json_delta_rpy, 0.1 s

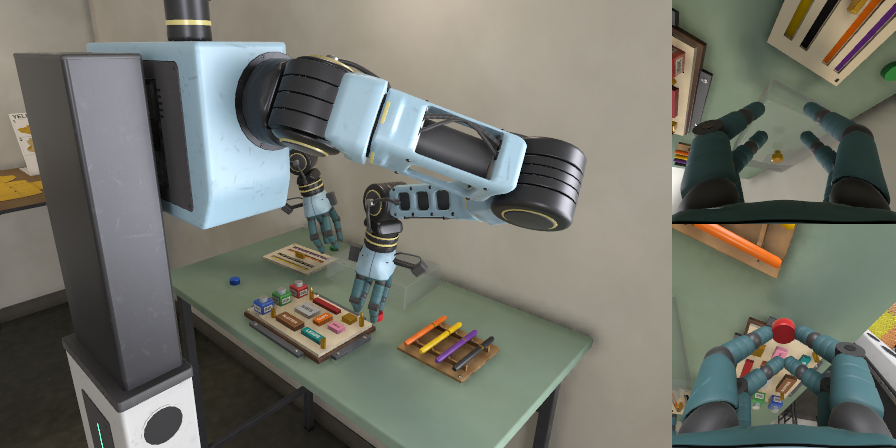R 298 -131 85, -6 13 -99, -91 -40 1, 20, tips 19 -18 130, 19 18 131, -19 6 128, -19 -7 128. L 468 142 93, 18 -26 -95, 83 56 1, 39, tips 19 28 131, 19 -28 131, -19 -27 131, -19 27 131. Base. Camera -318 -652 557, 67 66 -35, 70 -71 0

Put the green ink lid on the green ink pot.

{"right": {"position": {"x": 3.2, "y": 23.8, "z": 0.3}, "rotation": {"roll": -0.1, "pitch": 0.0, "yaw": 0.7}, "grip": 0.05}, "left": {"position": {"x": 15.7, "y": 11.4, "z": -0.1}, "rotation": {"roll": -0.1, "pitch": -0.1, "yaw": 2.8}}}
